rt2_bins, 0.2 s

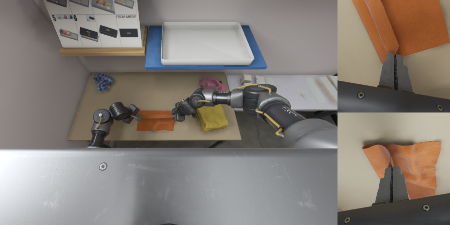R 470 -34 836, 18 32 -93, -98 3 -18, 2. L 470 208 836, 30 -22 -93, -72 58 -38, 2. Base. Head 0 64. Camera 113 0 1617, 44 0 -90, 0 -100 0

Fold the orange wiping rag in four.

0 117 128 121 127 132 128 255 117 128 121 132 134 124 255 128 128 128 128 128
